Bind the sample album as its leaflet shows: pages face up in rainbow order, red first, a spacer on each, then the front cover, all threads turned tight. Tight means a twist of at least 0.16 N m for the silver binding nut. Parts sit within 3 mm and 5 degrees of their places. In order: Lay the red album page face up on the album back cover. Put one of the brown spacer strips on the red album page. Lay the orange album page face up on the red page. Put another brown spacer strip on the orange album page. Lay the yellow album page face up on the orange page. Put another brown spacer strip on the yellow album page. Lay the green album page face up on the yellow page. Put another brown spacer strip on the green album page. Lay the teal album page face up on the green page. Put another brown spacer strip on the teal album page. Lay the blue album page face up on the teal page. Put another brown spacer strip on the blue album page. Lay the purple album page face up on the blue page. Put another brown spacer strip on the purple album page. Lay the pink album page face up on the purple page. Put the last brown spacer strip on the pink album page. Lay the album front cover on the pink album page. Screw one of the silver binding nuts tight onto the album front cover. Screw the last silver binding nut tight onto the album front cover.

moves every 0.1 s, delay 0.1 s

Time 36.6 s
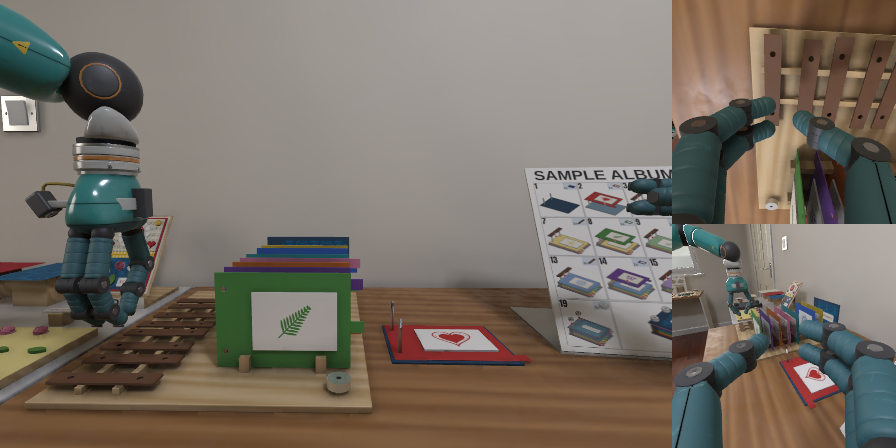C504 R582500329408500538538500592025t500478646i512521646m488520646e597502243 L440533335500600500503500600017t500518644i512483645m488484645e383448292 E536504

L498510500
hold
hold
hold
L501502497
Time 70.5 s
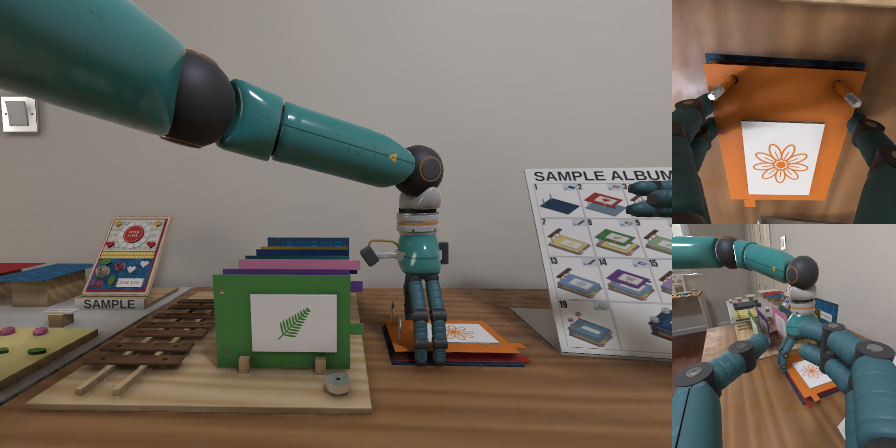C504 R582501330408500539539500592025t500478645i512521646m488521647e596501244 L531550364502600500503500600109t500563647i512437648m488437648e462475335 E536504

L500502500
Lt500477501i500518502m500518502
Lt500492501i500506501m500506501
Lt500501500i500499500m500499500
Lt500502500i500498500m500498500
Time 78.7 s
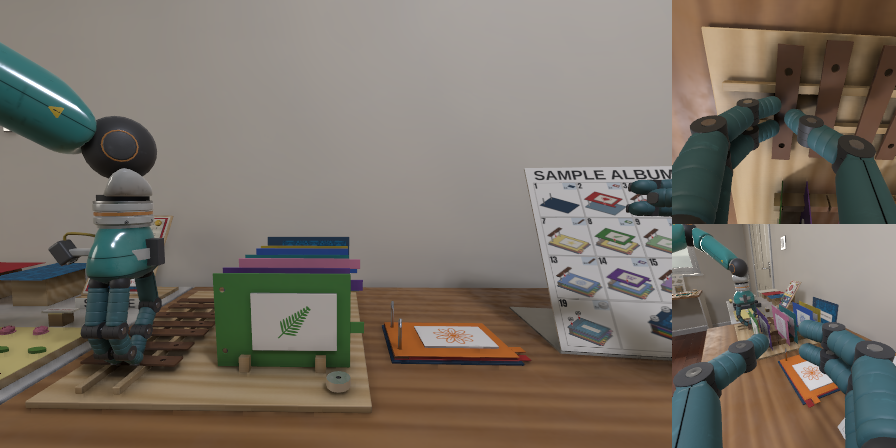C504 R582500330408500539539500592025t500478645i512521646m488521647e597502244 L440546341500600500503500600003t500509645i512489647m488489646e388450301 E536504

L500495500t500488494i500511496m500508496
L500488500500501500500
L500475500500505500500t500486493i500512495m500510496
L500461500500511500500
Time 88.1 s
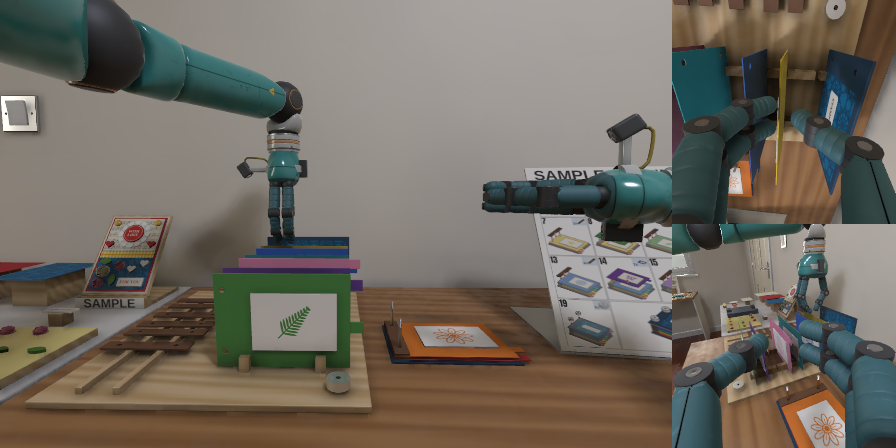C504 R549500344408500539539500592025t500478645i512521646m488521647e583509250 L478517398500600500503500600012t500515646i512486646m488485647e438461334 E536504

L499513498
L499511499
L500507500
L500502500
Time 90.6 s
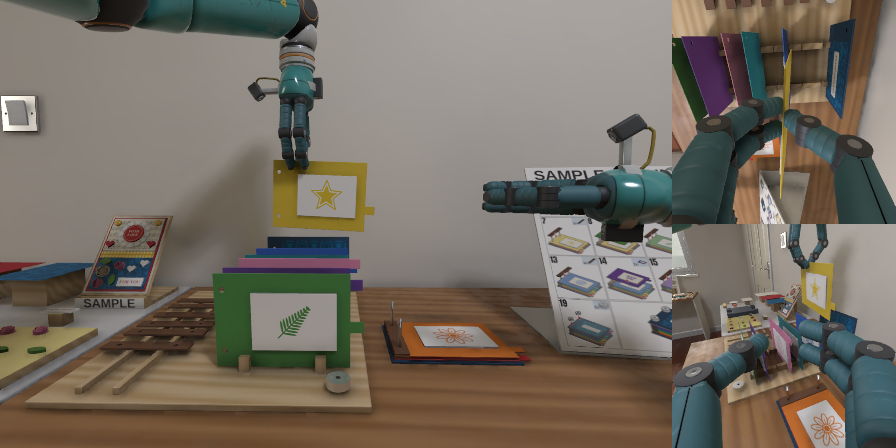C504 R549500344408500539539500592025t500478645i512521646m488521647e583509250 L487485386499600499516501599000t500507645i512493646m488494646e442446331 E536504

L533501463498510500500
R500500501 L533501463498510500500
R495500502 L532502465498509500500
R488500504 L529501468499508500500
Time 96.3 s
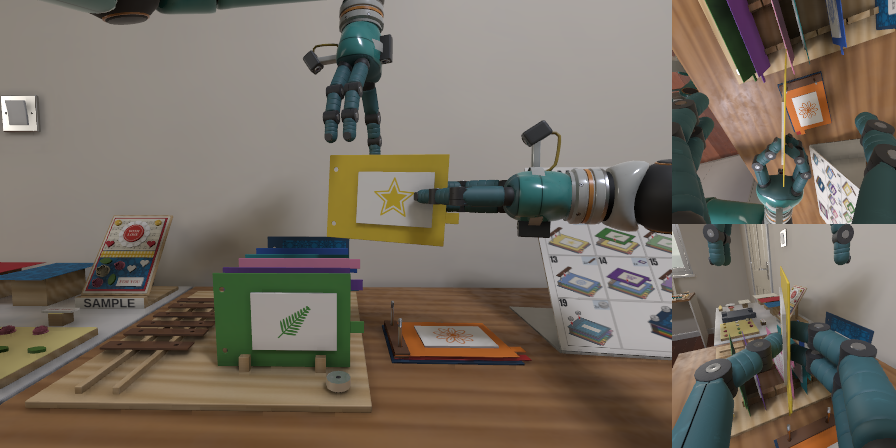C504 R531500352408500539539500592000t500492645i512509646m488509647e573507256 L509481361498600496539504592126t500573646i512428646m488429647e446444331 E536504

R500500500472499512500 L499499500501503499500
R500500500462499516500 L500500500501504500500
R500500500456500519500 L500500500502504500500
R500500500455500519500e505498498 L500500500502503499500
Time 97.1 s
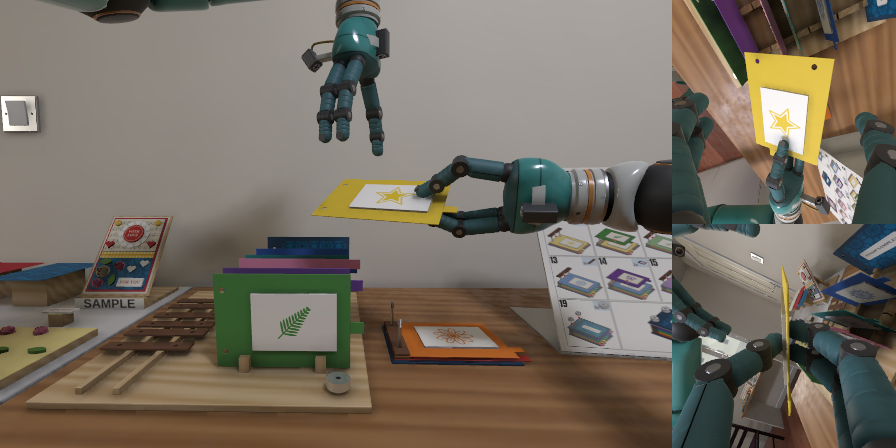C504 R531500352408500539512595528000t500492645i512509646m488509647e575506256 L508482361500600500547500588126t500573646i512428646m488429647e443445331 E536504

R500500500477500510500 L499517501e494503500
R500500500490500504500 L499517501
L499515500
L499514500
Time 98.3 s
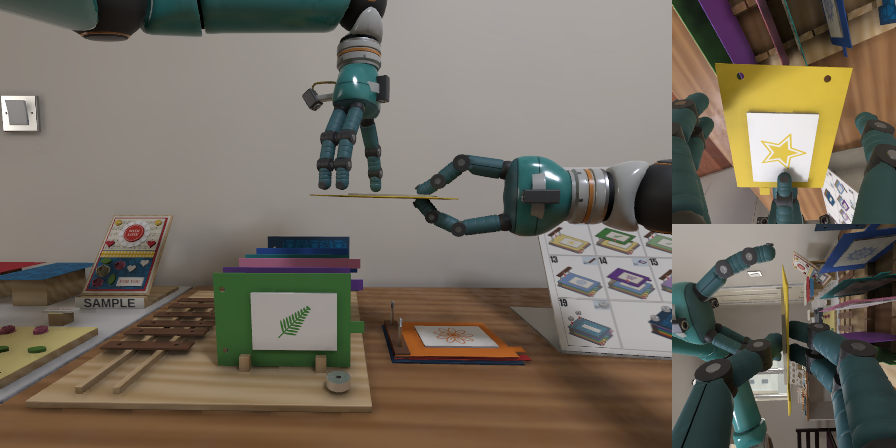C504 R531500352408500539500600500000t500492645i512509646m488509647e575506255 L508495361498600501545500589126t500573646i512428646m488429647e441449332 E536504

L500509500
hold
hold
hold
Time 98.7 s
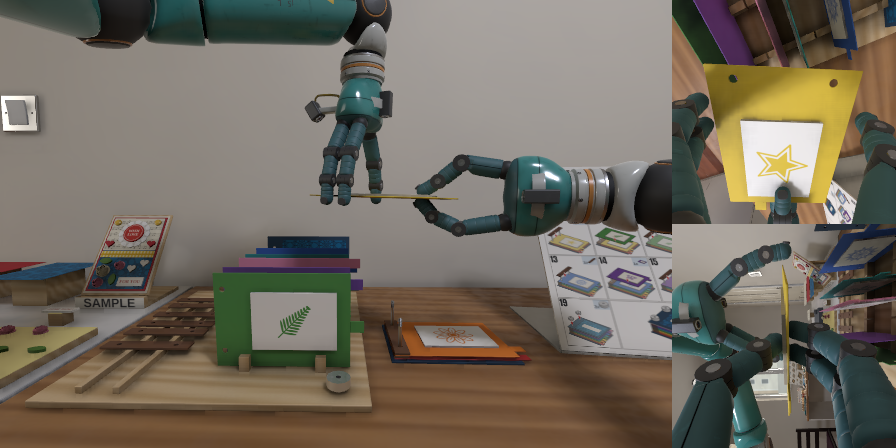C504 R531500352408500539500600500000t500492645i512509646m488509647e575506255 L509499361496600501545501589126t500573646i512428646m488429647e442450332 E536504

Lt500492500i500509500m500508500
Lt500488500i500513500m500512500
Lt500489500
Lt500496502i500503502m500503502
Lt500484504i500511504m500511504
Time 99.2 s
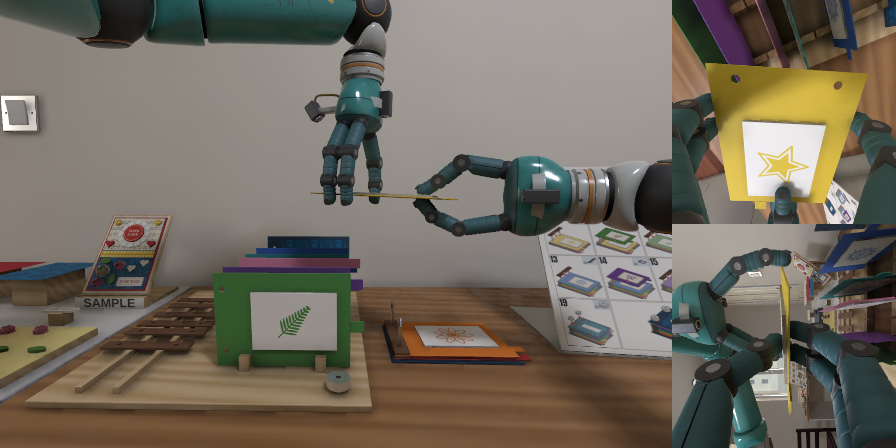C504 R531500352408500539500600500000t500492645i512509646m488509647e575506255 L509499361496600501545501589111t500565645i512437646m488437646e441450332 E536504

Lt500471504i500521504m500521504
Lt500471502i500523503m500522503
Lt500469501i500524502m500524502
hold
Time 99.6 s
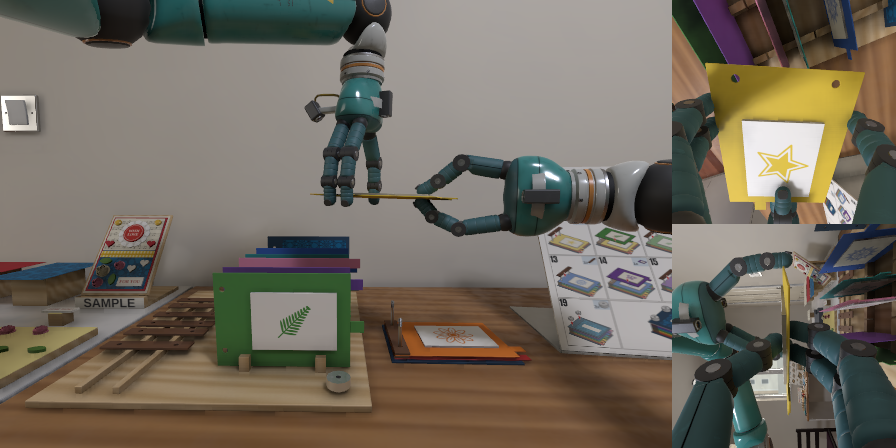C504 R531500352408500539500600500000t500492645i512509646m488508647e575506255 L509499361496600501545500589109t500564647i512437648m488437648e441450332 E536504

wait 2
Rt500506497i500495497m500495498
Rt500501500i500499500m500499500
Rt500498500i500501500m500501500
Rt500497500i500503500m500503500
Rt500497500i500504500m500504500
Rt500491500i500508500m500508500
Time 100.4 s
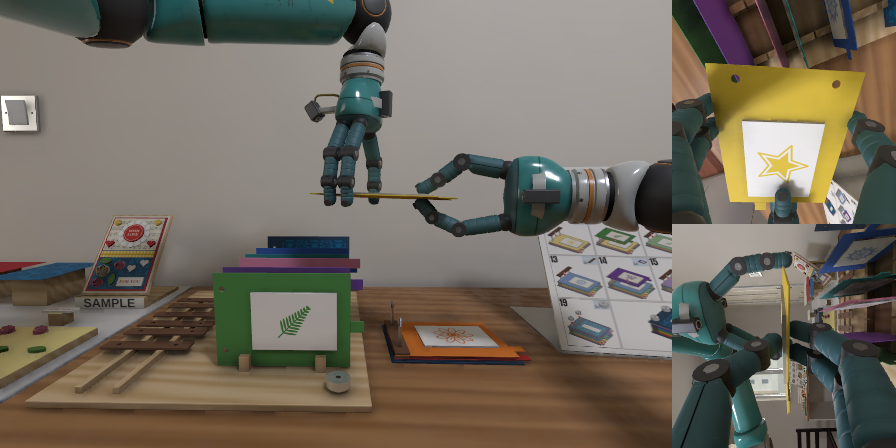C504 R531500352408500539500600500003t500490646i512511646m488510647e575506255 L509499361496600501545500589109t500564647i512438648m488438648e441450332 E536504

Rt500489500i500510501m500510500
Ri500506501
Ri500503500
hold
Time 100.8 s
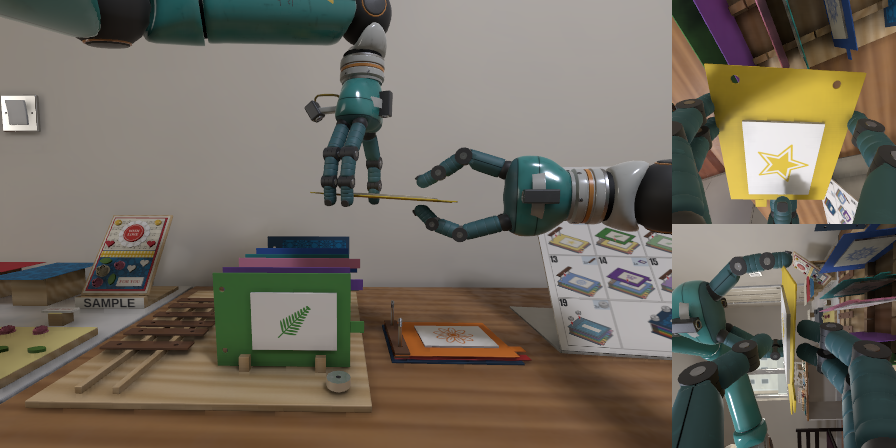C504 R531500352408500539500600500023t500480646i512520647m488520647e575506255 L509499361496600501545500589109t500564647i512438648m488438648e441450332 E536504

hold
hold
R503500498 L499500500
R509500496 L496500501
R518500493501500500500 L492500504
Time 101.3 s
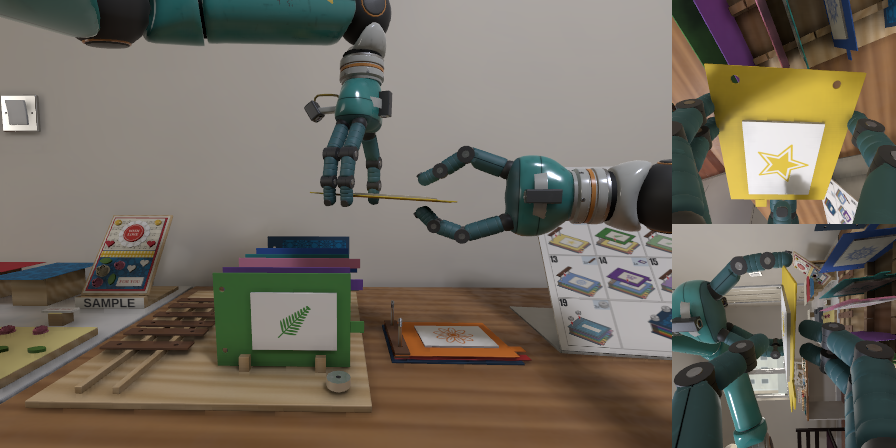C504 R532500351408500539500600500025t500478646i512521647m488521647e575506255 L508499361496600501545500589109t500564647i512438648m488438648e441450332 E536504

R527500489503500499500 L487500506
R528501488507500497500 L489494509500498500500
R523500491512500495500 L497481513499495499500
R518500493516499494500 L506483517499493499500
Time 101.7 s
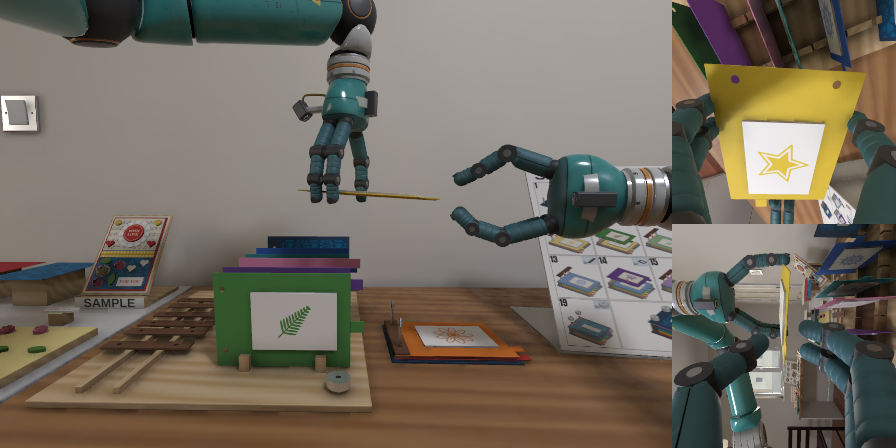C504 R542500347408500539503600508025t500478646i512521647m488521647e581508252 L504497365497600501543501590109t500564647i512438648m488438648e438450332 E536504

R517500493516500493500 L511501521500491499500
R516500494516500493500 L517522517500489500500
R517501494516500493500 L525535508500489499500
R517500493517500493500 L530541499501490499500
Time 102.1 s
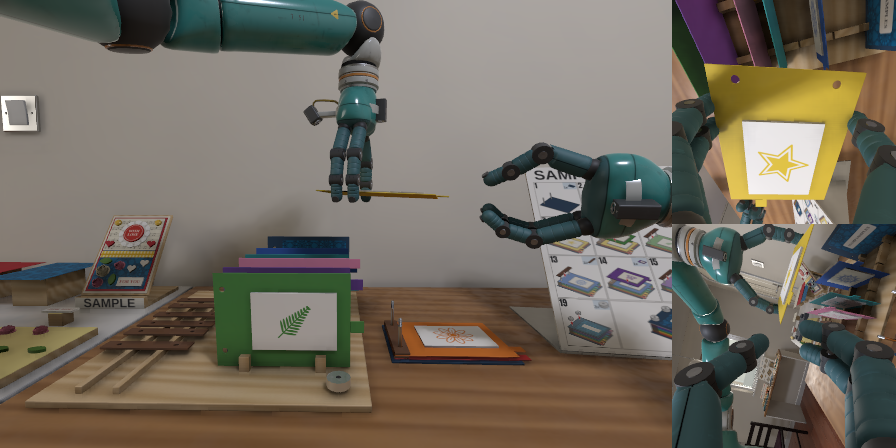C504 R550500344408500539513594532025t500478646i512521647m488521647e584508250 L510500372498600500529501596109t500564647i512438648m488438648e447451333 E536504

R517500493517500493500 L532543493501491499500
R516500493516500493500 L532542489500492499500
R517499494516500493500 L531542487500492499500
R516500493516500493500 L531541487500491499500e524517500
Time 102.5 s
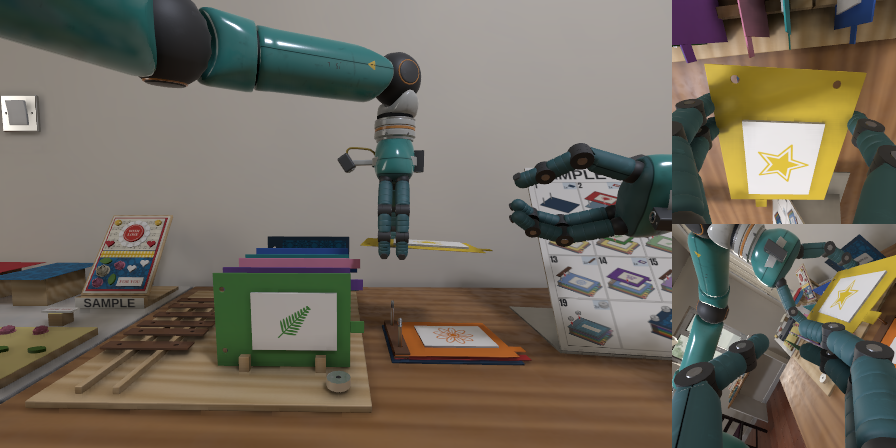C504 R557500341408500539523581555025t500478646i512521647m488521647e587508248 L524519369499600500516500599109t500564647i512438648m488438648e456459334 E536504

R516500493516500493500 L530539487500491499500e524515498
R517500493516500493500 L523533490500493499500
R517500494516500493500 L512524494
R516500494517500493500 L504514498500499499500
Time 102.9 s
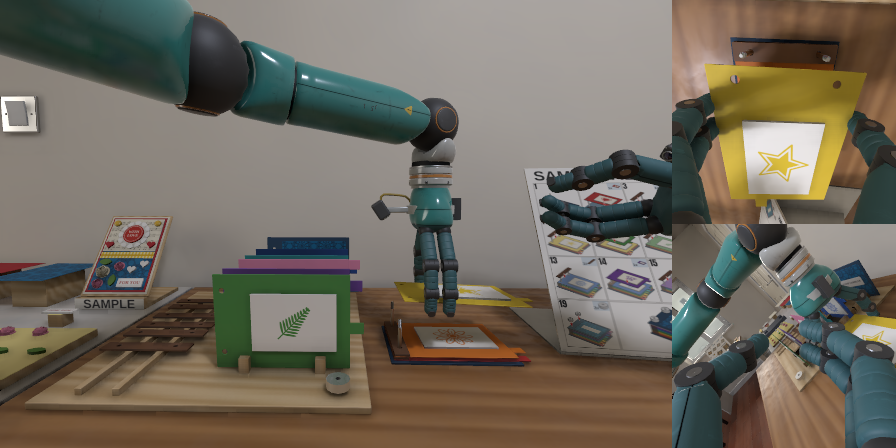C504 R565501338408500539530562572025t500478646i512521647m488521647e589507247 L535535364500600500505500600109t500564647i512438648m488438648e466467334 E536504

R516500494517500493500 L501505500
R517500493516500493500
R517500493516500493500 L500500500
R517500493516500493500
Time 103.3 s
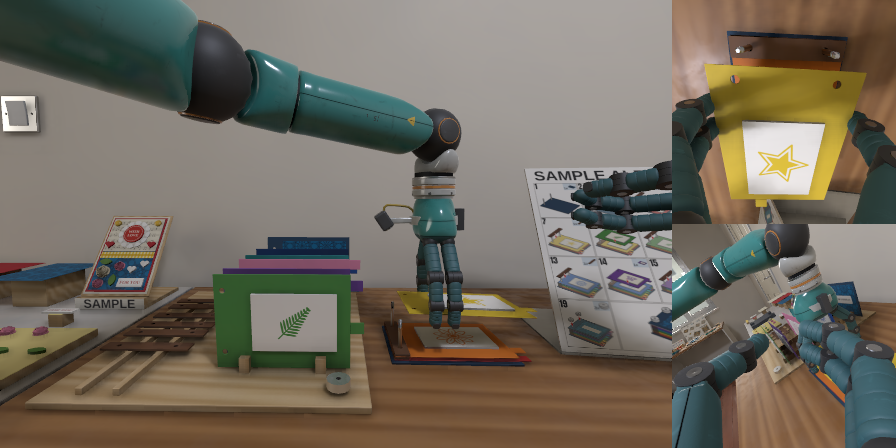C504 R573500335408499539536535586025t500478646i512521647m488521647e593504246 L536538363500600500504500600109t500564647i512438648m488438648e467469334 E536504

R516500493516500493500
R516500494516500493500
R515500494515500493500
R513500495512500494500
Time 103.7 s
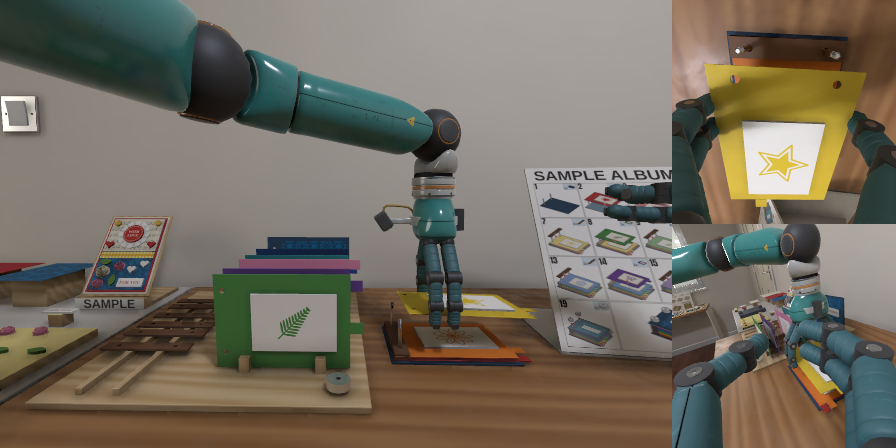C504 R580500332408500539539509592025t500478646i512521647m488521647e595501246 L536538363500600500504500600109t500564647i512438648m488438648e467469334 E536504

R509501497508500496500
R505500498505500498500
hold
hold
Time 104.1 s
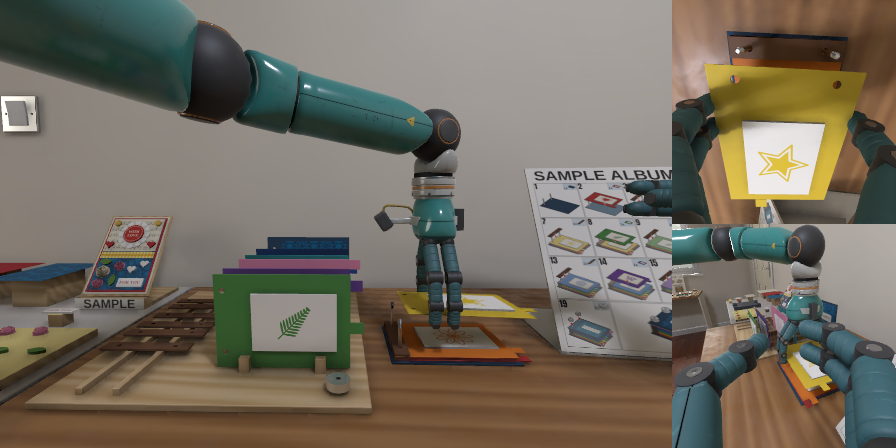C504 R583500331408500539539500592025t500478646i512521647m488521647e596499246 L536538363500600500505500600109t500564647i512438648m488438648e467469334 E536504

hold
L494502500501499499500
L488504500502498498500
L488506501
L493506501501499498500
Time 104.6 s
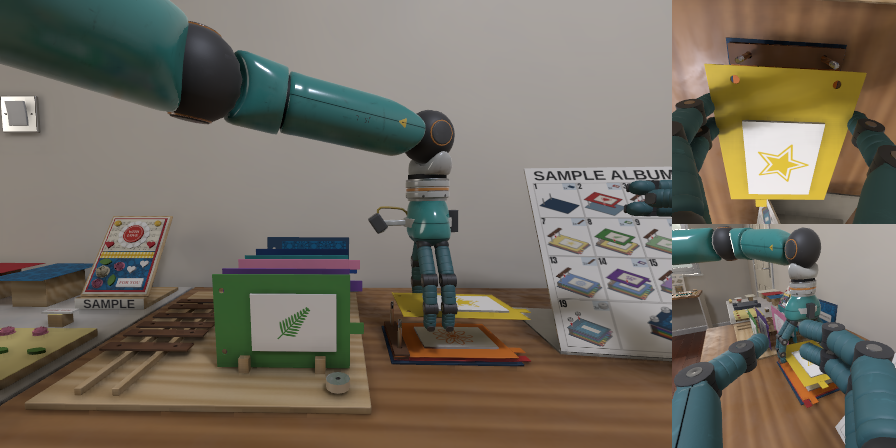C504 R583500331408500539539500592025t500478646i512521647m488521647e596500246 L533539363502600501503499600109t500564647i512438648m488438648e463468335 E536504

L497506500
L499506500500500500500
L500507500
L500507500
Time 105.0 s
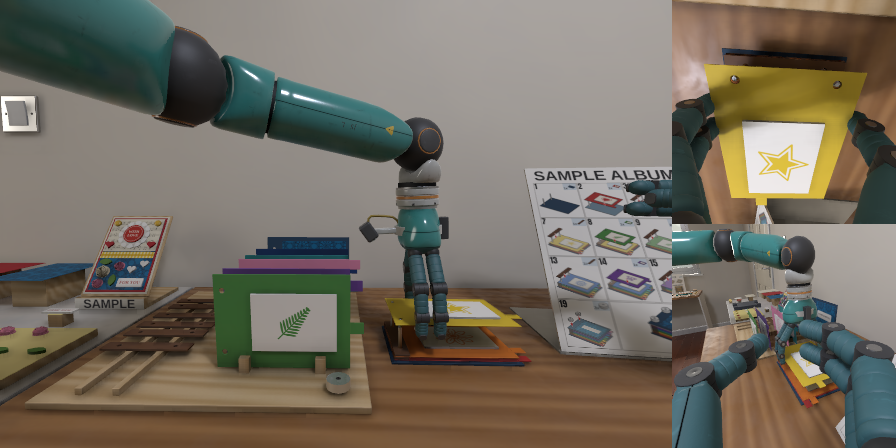C504 R583500331408500539539500592025t500478646i512521647m488521647e596500246 L531541364503600502502498600109t500564647i512438648m488438648e460469335 E536504

L500506500
L500505500
hold
hold
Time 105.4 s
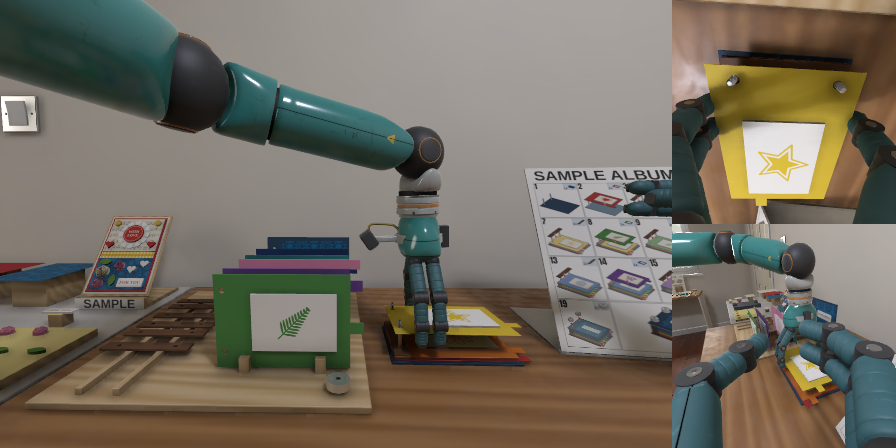C504 R583500331408500539539500592025t500478646i512521647m488521647e596500246 L531544364503600502502498600109t500564647i512438648m488438648e461471335 E536504

hold
L500506500
L500512500
L500514500
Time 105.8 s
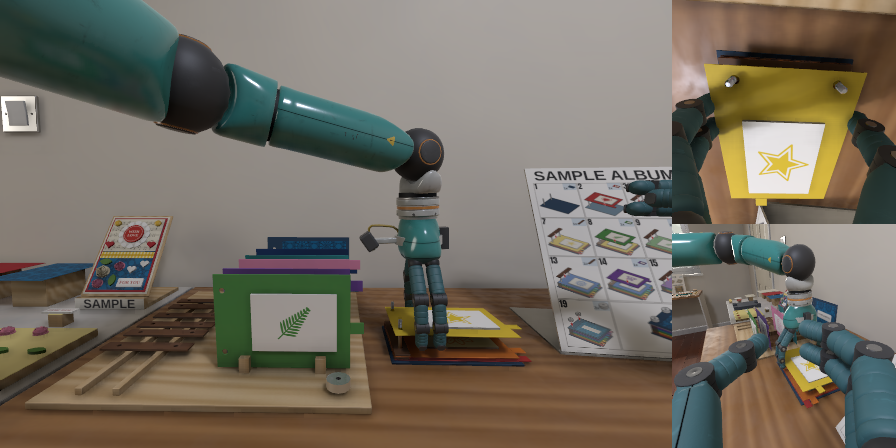C504 R583500331408500539539500592025t500478646i512521647m488521647e596500246 L531545364503600502502498600109t500564647i512438648m488438648e461471335 E536504

L500511500
L500506500
hold
hold
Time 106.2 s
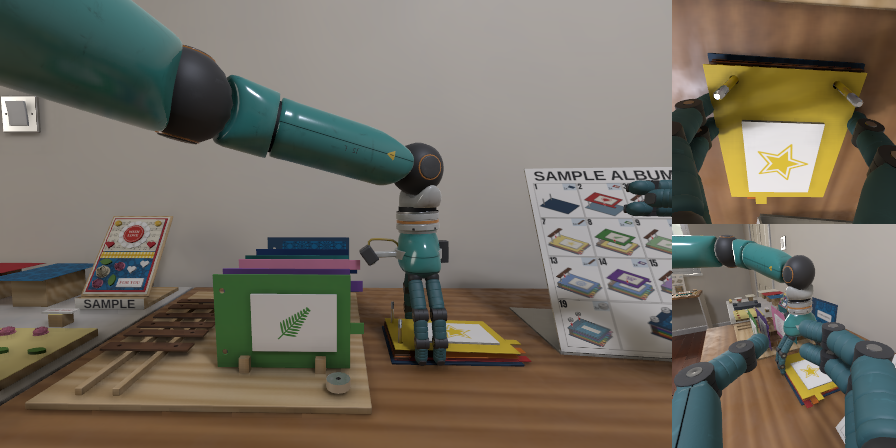C504 R583500331408500539539500592025t500478646i512521647m488521647e596500246 L531549364503600502502498600109t500564647i512438648m488438648e461474335 E536504

Lt500477502i500518502m500518502
Lt500492501i500506501m500506501
Lt500501500i500499500m500499500
Lt500502500i500498500m500498500
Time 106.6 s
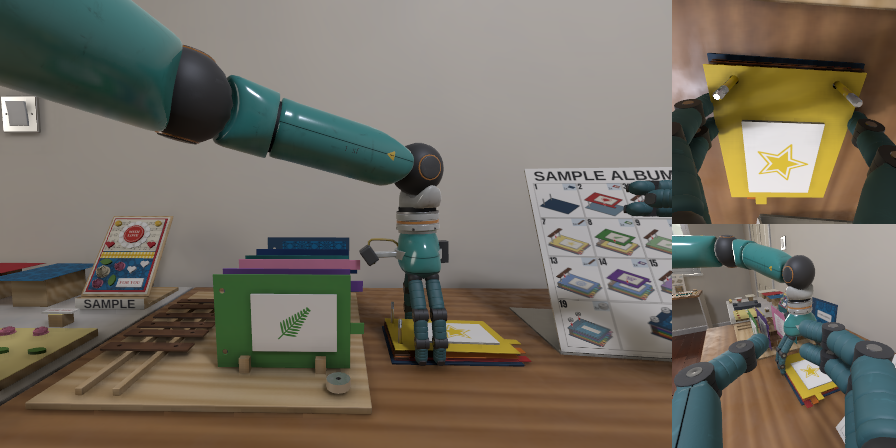C504 R583501331408500539539500592025t500478646i512521647m488521647e596500246 L531549364503600502502498600110t500564647i512437647m488437648e461474335 E536504

Lt500503501i500497501m500497501
L500501500t500503501i500497501m500497501
Lt500504499i500495500m500495500
Lt500503499i500496499m500496499
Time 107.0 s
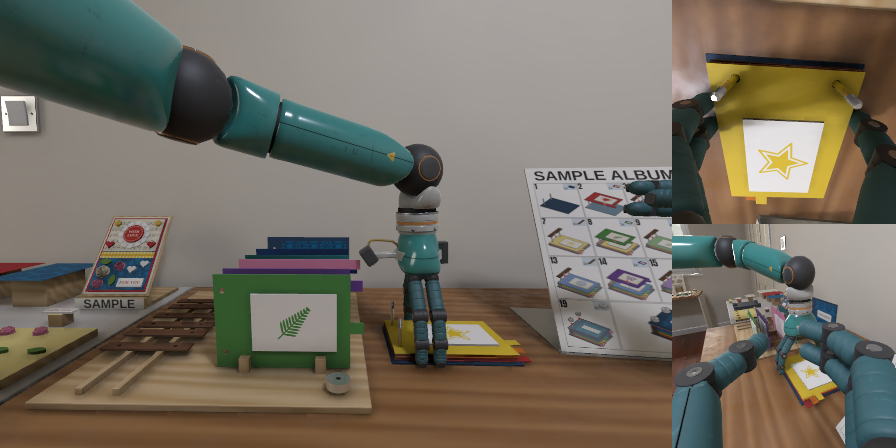C504 R583500331408500539539500592025t500478646i512521647m488521647e596500246 L531550364503600502502498600118t500568647i512433647m488432648e461474335 E536504

L500499500m500498499
L500493500t500501499m500500499
L500485500i500501500
L500474500i500501500
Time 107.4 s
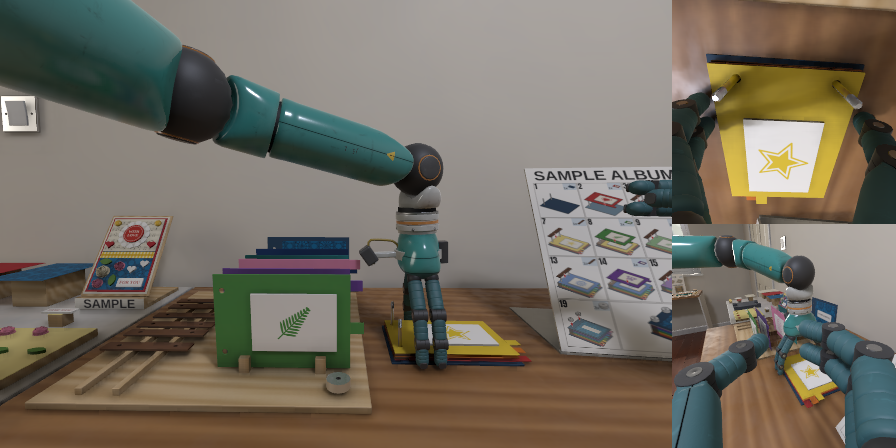C504 R583500331408500539539500592025t500478646i512521647m488521647e596500246 L531549364503600502502498600124t500571646i512429647m488430647e461473335 E536504

L500467500
L500471500
L500481500
L500491500
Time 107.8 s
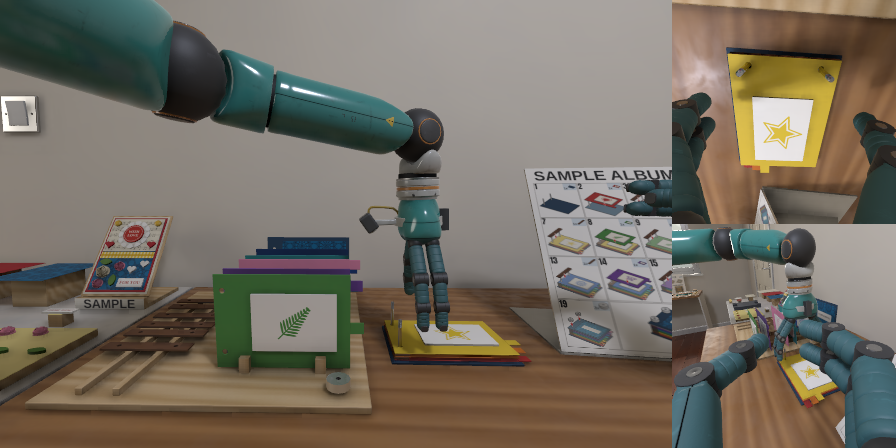C504 R583500331408500539539500592025t500478646i512521647m488521647e596500246 L531537364503600502502498600124t500571645i512430647m488430647e460468335 E536504

hold
hold
L498494499t500496500i500504500m500504500
L494486499t500488500i500512500m500512500
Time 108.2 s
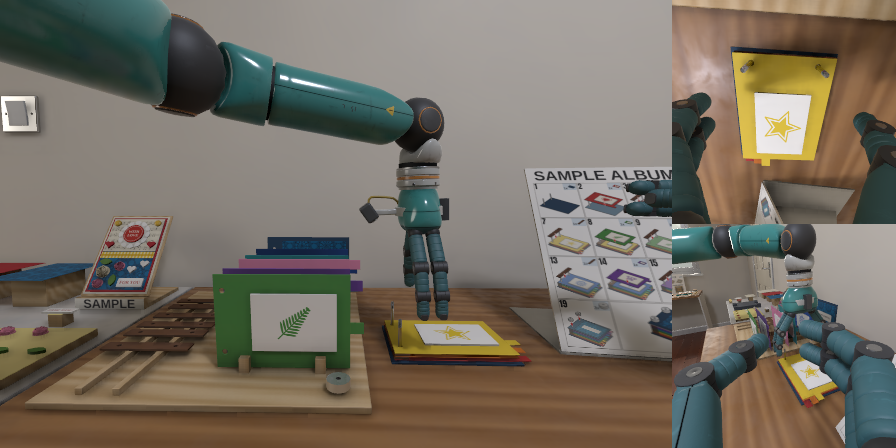C504 R583500331408500539539500592025t500478646i512521647m488521647e596500246 L531534364503600502502498600124t500571645i512430647m488430647e460466335 E536504

L486475498t500488500i500511500m500512500
L478468497t500491500i500511500m500511500
L470465496t500494500i500511500m500511500
L463469495t500496500i500511500m500511500
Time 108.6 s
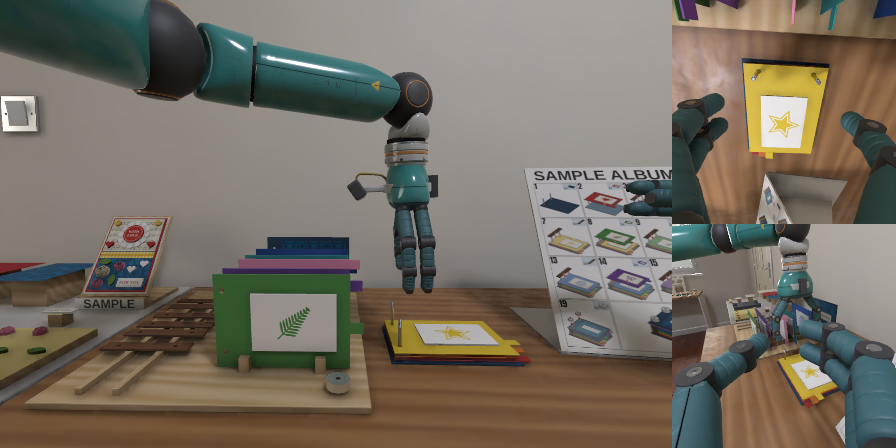C504 R583500331408500539539500592025t500478646i512521647m488521647e596499246 L525524363503600502502498600099t500559646i512443647m488443647e453461335 E536504

L457475494499500501500t500495500i500511500m500511500
L454482494t500493500i500511500m500511500
L452490494t500492500i500511500m500512500e457490489
L450496493t500491500i500512500m500512500e456491486
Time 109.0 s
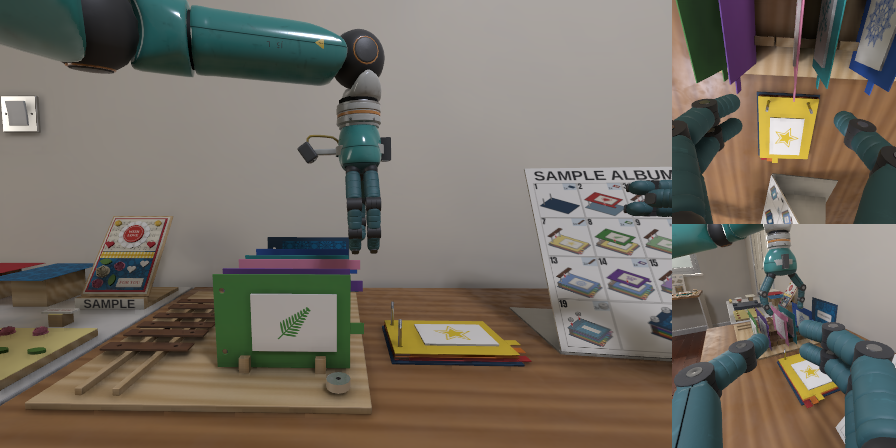C504 R583500331408500539539500592025t500478646i512521647m488521647e596500246 L507513360503600502502498600079t500552646i512456647m488456647e435455332 E536504

L450498493500500501500t500491500i500512500m500512500
L450499494t500491500i500512500m500512500
L450500494499500501500t500490500i500513500m500512500
L450501493t500488500i500506500m500506500
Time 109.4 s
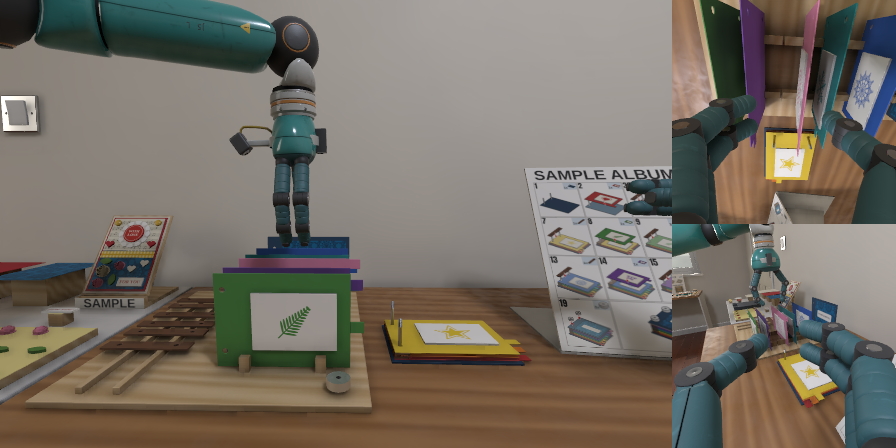C504 R583500331408500539539500592025t500478646i512521647m488521647e596500246 L485512357502600502502498600054t500541646i512470647m488471647e416452325 E536504

L450503493t500488500i500506500m500505500
L450507494500500501500t500487500
L453513494t500497499i500505499m500505499
L456520494499500501500t500489496i500510497m500510497
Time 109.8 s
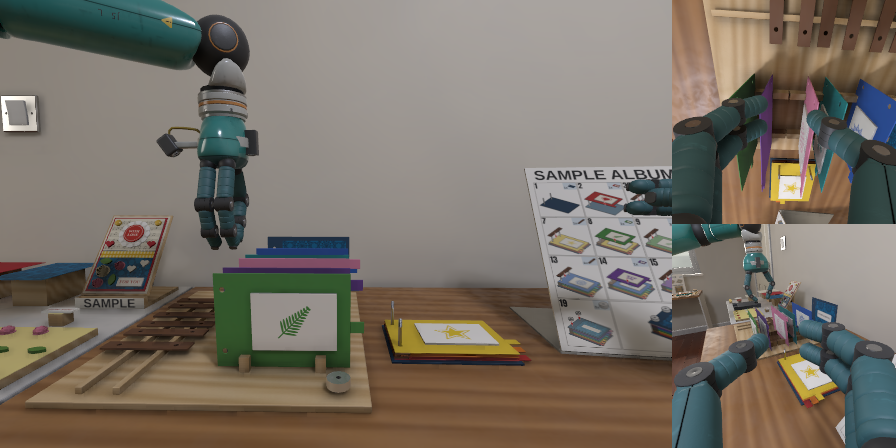C504 R583500331408500539539500592025t500478646i512521647m488521647e596500246 L463513354502600501502499600031t500527646i512479647m488478647e399451313 E536504

L459528495t500497500i500499500m500501500
L464534496500500501500i500497501m500497501
L470537497
L477536498500500501500
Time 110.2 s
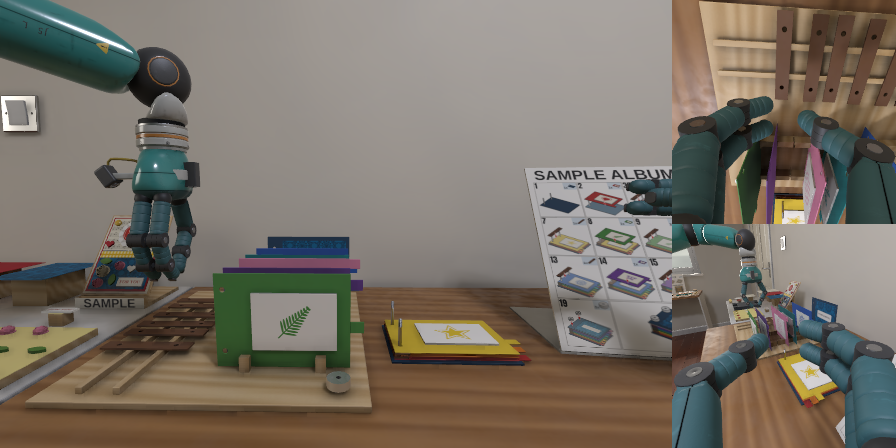C504 R583500331408500539539500592025t500478646i512521647m488521647e596500246 L444527352501600500502500600023t500522645i512481647m488481646e389449302 E536504

L487529498i500499500
L495518499
L499509500
hold
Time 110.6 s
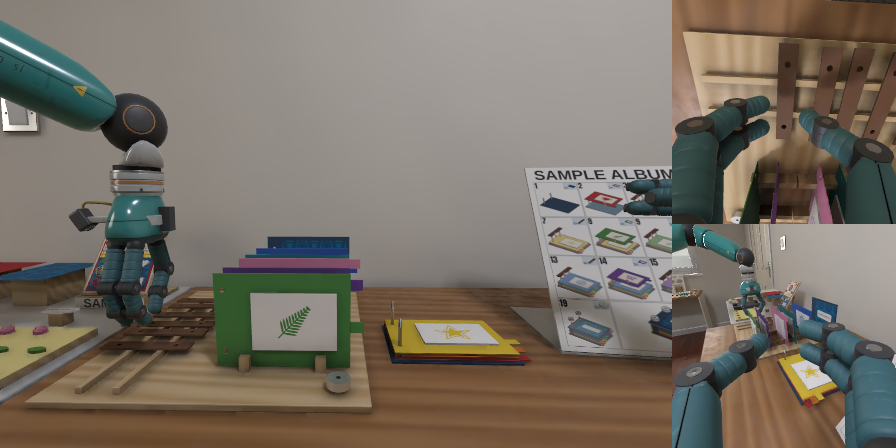C504 R583500331408500539539500592025t500478646i512521647m488521647e596500246 L439537351500600500502500600025t500522646i512480647m488480647e389450302 E536504

hold
hold
L500503500
L501508501
L500514501500501500500
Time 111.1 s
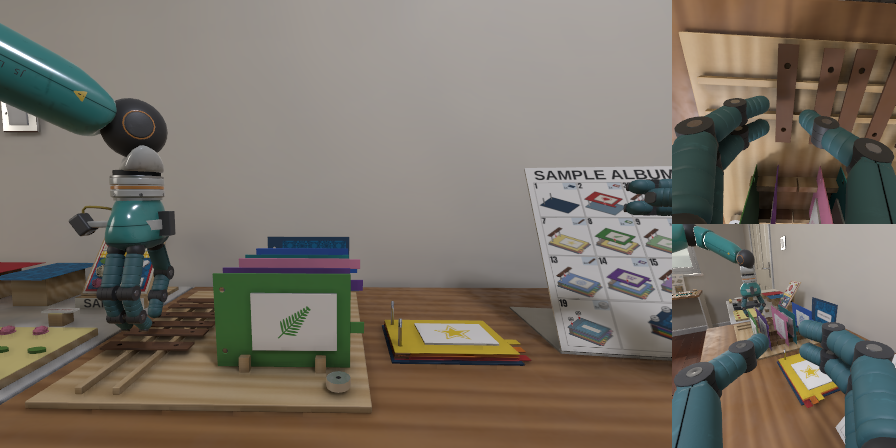C504 R583500331408500539539500592025t500478646i512521647m488521647e596500246 L439539351500600500502500600025t500522646i512479647m488480647e389450302 E536504

L500518501
L500515501
L500511500
hold
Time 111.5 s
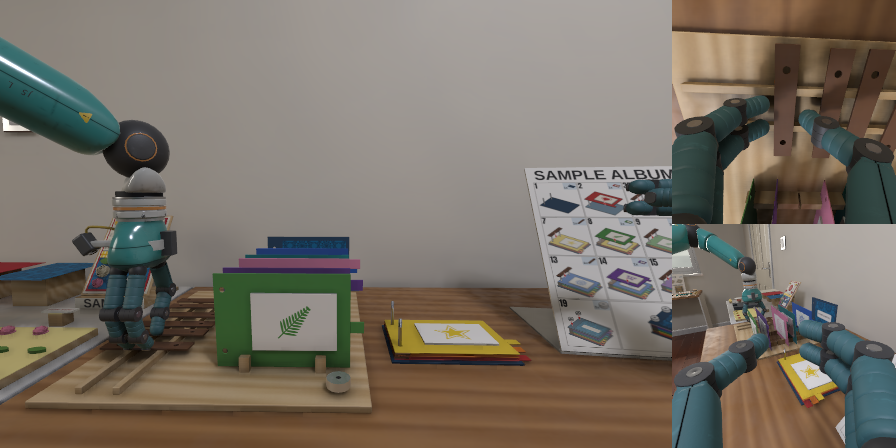C504 R583500331408500539539500592025t500478646i512521647m488521647e596500246 L439545351500600500503500600025t500522646i512479647m488480647e391451305 E536504

L500502500
hold
L500502501500500500500
hold
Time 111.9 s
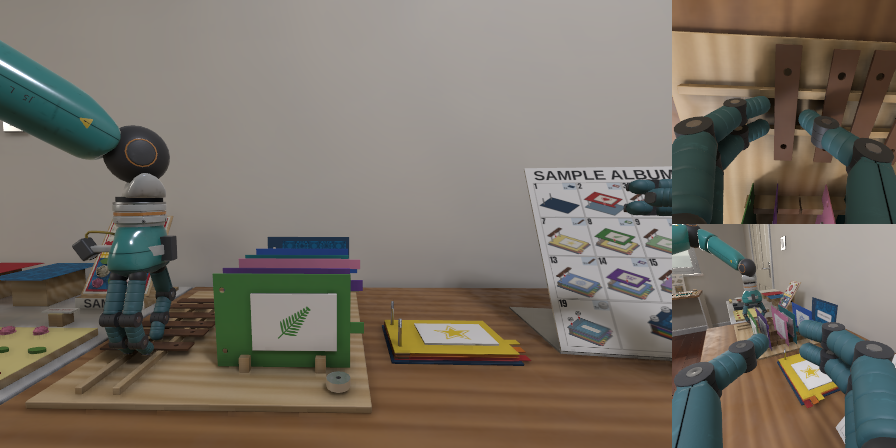C504 R583500331408500539539500592025t500478646i512521647m488521647e596500246 L439546351500600500503500600025t500522646i512480646m488480647e391451305 E536504

hold
hold
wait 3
Lt500498500i500500501m500502500
Lt500495500i500504501m500505500
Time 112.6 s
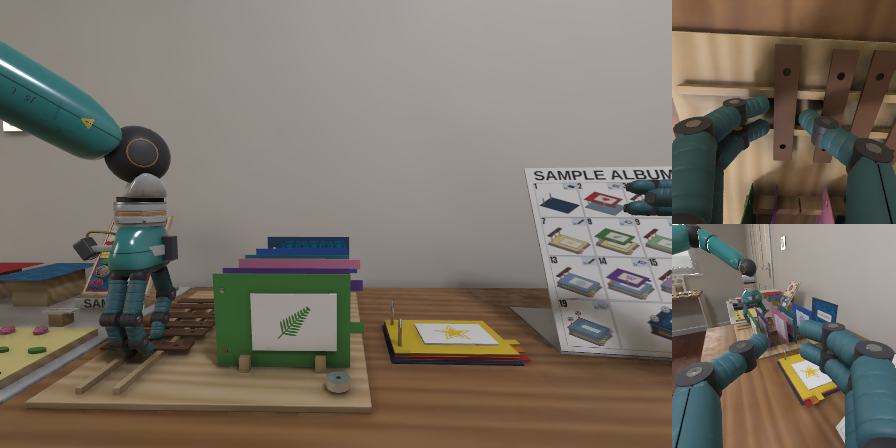C504 R583500331408500539539500592025t500478646i512521647m488521647e596500246 L439546351500600500503500600025t500522646i512480646m488480647e391451305 E536504

Lt500495500m500505500
Lt500495500i500504500m500506500
Lt500495500i500505500m500506500
Lt500495500i500506500m500506500
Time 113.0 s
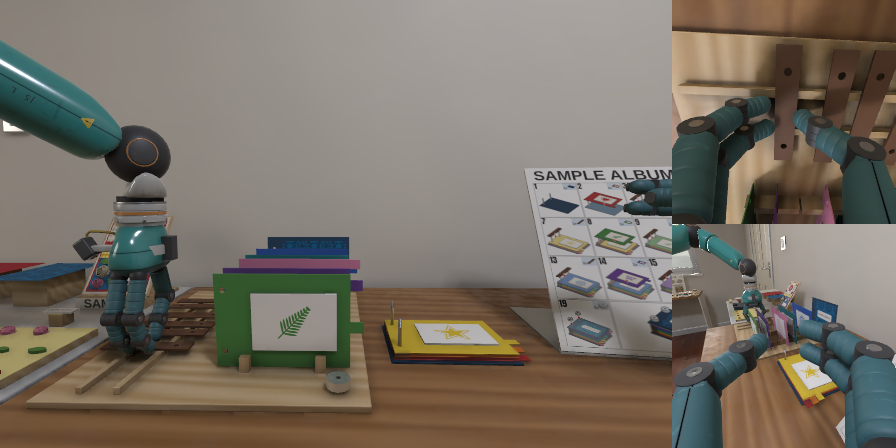C504 R583500331408500539539500592025t500478646i512521647m488521647e596500246 L439546351500600500503500600016t500516646i512481647m488485647e391451305 E536504

Lt500497500m500506500
Lt500500499i500505500m500501499
Li500505500
Li500505500
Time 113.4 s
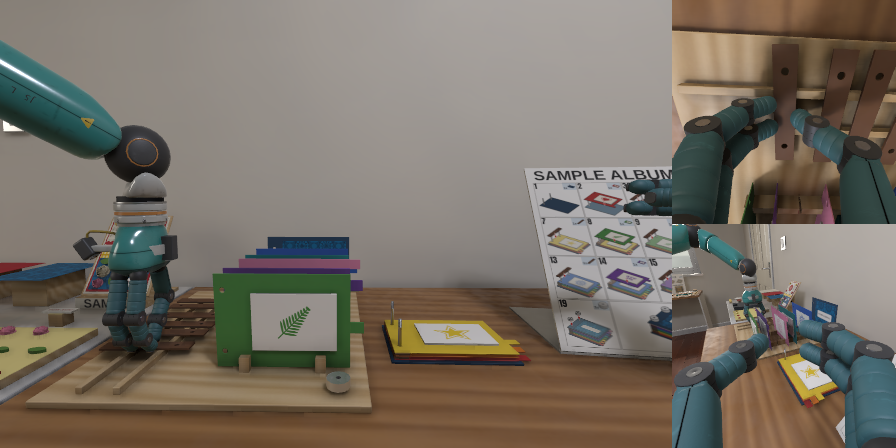C504 R583500331408500539539500592025t500478646i512521647m488521647e596500246 L439546351500600500503500600011t500515646i512486647m488488647e391451305 E536504

Li500502500
Lt500494498i500504498m500505498
hold
L500501500i500503499m500504499
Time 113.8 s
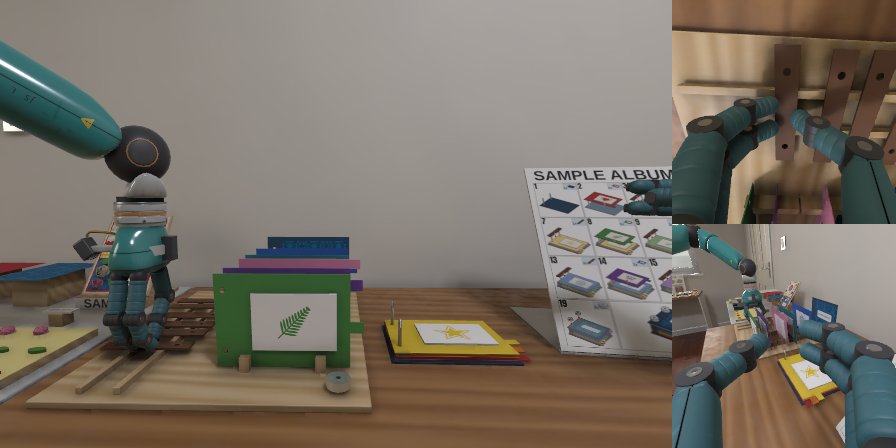C504 R583500331408500539539500592025t500478646i512521647m488521647e596500246 L439546351500600500503500600007t500513644i512488646m488489646e391451305 E536504

Lm500503499
L500500500t500497499i500502500m500503500
L500499500t500496498i500502499m500504499
Lt500495498i500503499
L500498500t500494498i500504499m500505498
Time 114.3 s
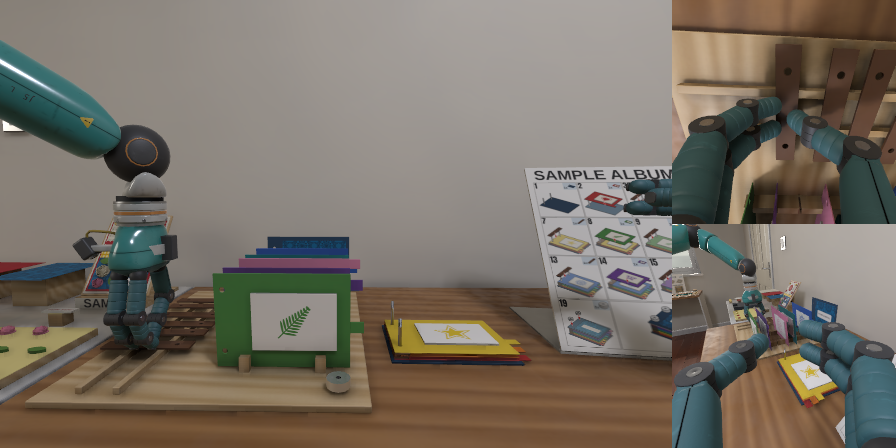C504 R583500331408500539539500592025t500478646i512521647m488521647e596500246 L439546351500600500503500600004t500511644i512490645m488491646e391451305 E536504

L500493500t500493497i500504498
L500486500500501500500t500492497i500505498m500506497
L500473500500507500500t500492496m500507497
L500459500500513500500t500491496i500506498e491496487
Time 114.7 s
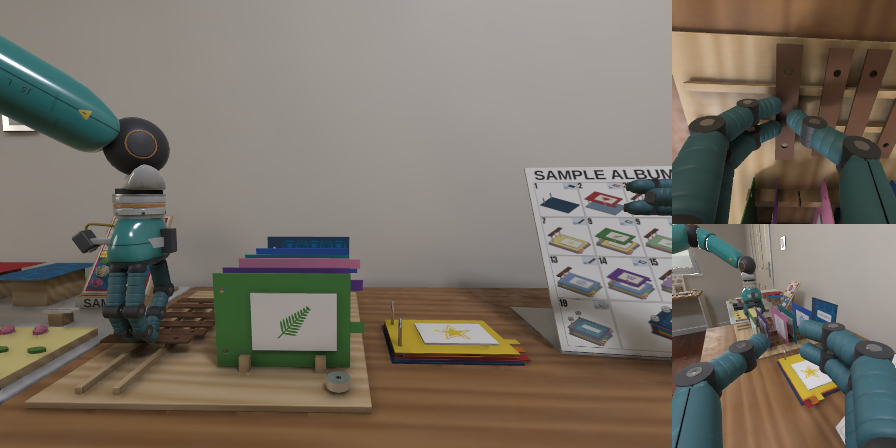C504 R583500331408500539539500592025t500478646i512521647m488521647e596500246 L439541351500600500505500600003t500511644i512490645m488491646e390450303 E536504

L500451499500516500500t500490495i500507497m500508496e491497487
L501448499499518500500t500489495m500509496e493498490
L507454500499519501500
L516463502500519501500t500488494i500509496m500510496
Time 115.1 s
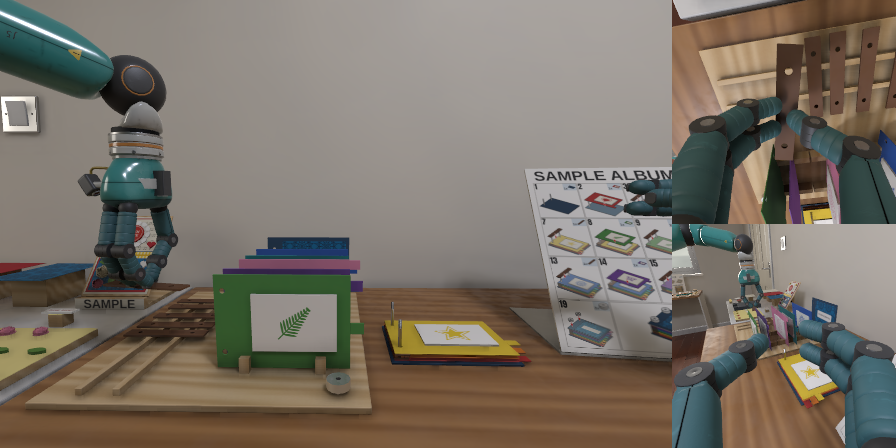C504 R583500331408500539539500592025t500478646i512521647m488521647e596499246 L439520351500600500530500595003t500511644i512490645m488491646e387449299 E536504

L530476505500519500500t500487493m500511495
L543489508499519500500
L550497509499518500500t500485493i500510496m500512495
L553500509500518500500t500485492i500511495m500513494
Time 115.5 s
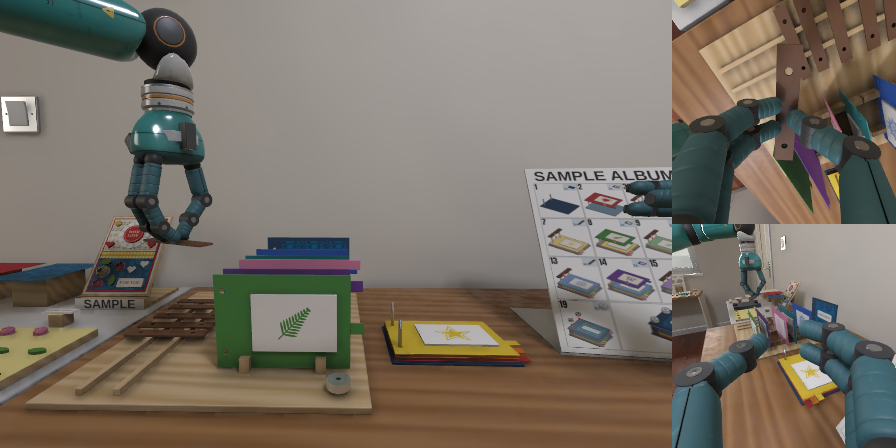C504 R583501331408500539539500592025t500478646i512521647m488521647e596500246 L451511353500600500553500585003t500511644i512490645m488491646e393450306 E536504

L554500509501519500500
L554500508500519500500t500483491i500512494m500514493
L553500508500518500500
L553501509500518499500
